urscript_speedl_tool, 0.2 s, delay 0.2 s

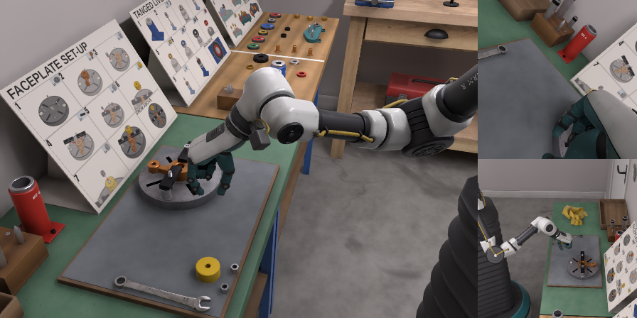R -54 541 651, 0 100 0, -100 0 -1, 12, tips 15 28 125, 15 66 125, 6 44 74, -10 41 66, -22 39 59. Base. Camera 633, 0 58 81, 100 0 0

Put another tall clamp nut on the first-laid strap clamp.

speedl(in_tool([0.074, -0.007, 0.006, -0.01, 0.03, -1.00]), a=5)
rq_move(225)
set_thumb([0.000, 0.000, 0.000])
set_index([0.000, 0.000, 0.000])
set_middle([0.000, 0.000, 0.000])
set_ring([0.000, 0.000, 0.000])
set_little([0.000, 0.000, 0.000])
set_base([0.000, 0.000, 0.00])
